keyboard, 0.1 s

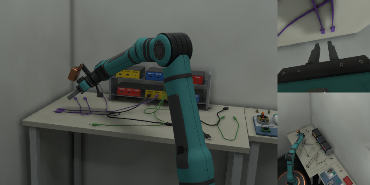R -323 489 1760, -76 65 10, -12 0 -99, 24. Camera 565, 1 25 97, 100 -4 0

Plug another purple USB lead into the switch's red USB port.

> a11 f11 w1 e1 x2
